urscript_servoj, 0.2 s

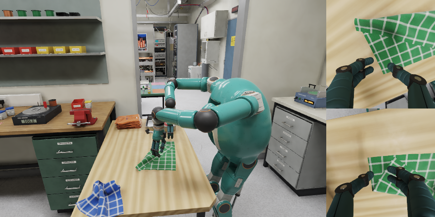R joints 86 53 -85 117 82 -75 1, 378 -113 70, 1 2 -100, 15 99 2, 30, tips 0 -24 146, 12 23 147, -12 23 147. L joints 87 52 -78 95 -91 81 -65, 481 146 102, 0 -1 -100, -60 -80 1, 30, tips 0 24 146, 12 -23 147, -12 -23 146. Torso joints 480. Base. Camera 564 1052 668, -11 -94 -32, -99 12 -2
servoj([1.5026, 0.9264, -1.4756, 2.0424, 1.4310, -1.3031, 0.0237]) # right
rq_move(195) # right
set_thumb([0.000, -0.024, 0.146]) # right
set_index([0.012, 0.023, 0.147]) # right
set_middle([-0.012, 0.023, 0.147]) # right
servoj([1.5129, 0.9048, -1.3622, 1.6634, -1.5890, 1.4053, -1.1363]) # left
rq_move(194) # left
set_thumb([0.000, 0.024, 0.146]) # left
set_index([0.012, -0.023, 0.147]) # left
set_middle([-0.012, -0.023, 0.146]) # left
set_torso([0.480])
set_base([0.000, 0.000, 0.0000])

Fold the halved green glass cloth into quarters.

servoj([1.5025, 0.9266, -1.4755, 2.0427, 1.4308, -1.3034, 0.0249]) # right
set_middle([-0.012, 0.022, 0.147]) # right
servoj([1.4961, 0.9290, -1.3701, 1.7496, -1.6147, 1.3986, -0.9262]) # left
rq_move(195) # left
